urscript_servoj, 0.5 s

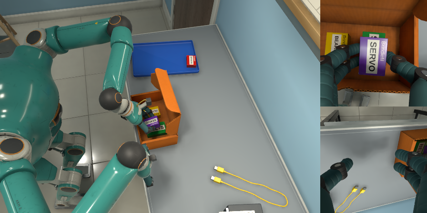R joints 102 88 -44 110 108 -91 -51, 505 -246 133, 14 26 -96, -23 95 22, 66, tips 0 -42 145, 12 41 147, -12 40 147. L joints 136 33 -83 104 -107 94 22, 520 -48 77, 54 11 -84, 21 -98 1, 33, tips 0 24 145, 12 -26 146, -12 -26 146. Torso joints 315. Base. Camera 524 -587 991, 3 56 -83, 100 -4 1
servoj([1.7838, 1.5335, -0.7713, 1.9122, 1.8781, -1.5850, -0.8988]) # right
rq_move(123) # right
set_thumb([0.000, -0.042, 0.145]) # right
set_index([0.012, 0.041, 0.147]) # right
set_middle([-0.012, 0.040, 0.147]) # right
servoj([2.3683, 0.5800, -1.4546, 1.8211, -1.8626, 1.6472, 0.3921]) # left
rq_move(189) # left
set_thumb([0.000, 0.024, 0.145]) # left
set_index([0.012, -0.026, 0.146]) # left
set_middle([-0.012, -0.026, 0.146]) # left
set_torso([0.315])
set_base([0.000, 0.000, 0.0000])

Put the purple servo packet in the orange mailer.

servoj([1.7837, 1.5330, -0.7717, 1.9110, 1.8781, -1.5851, -0.8998]) # right
rq_move(121) # right
set_thumb([0.000, -0.042, 0.146]) # right
servoj([2.2638, 0.6036, -1.4131, 1.6669, -1.7434, 1.5551, 0.2057]) # left
rq_move(218) # left
set_thumb([0.000, -0.007, 0.130]) # left
set_index([0.012, 0.002, 0.135]) # left
set_middle([-0.012, 0.001, 0.137]) # left
set_base([0.000, 0.000, 0.0001])
